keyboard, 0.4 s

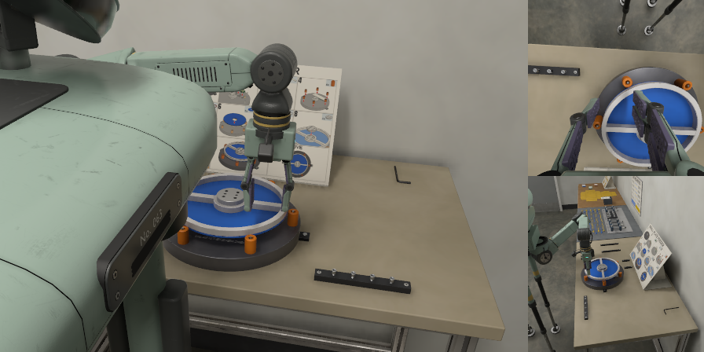R 25 455 801, 0 100 0, -99 0 13, 53. Base. Camera 589, 2 45 89, 100 -4 0

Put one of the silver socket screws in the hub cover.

> d58 f15 s27 q42 x22
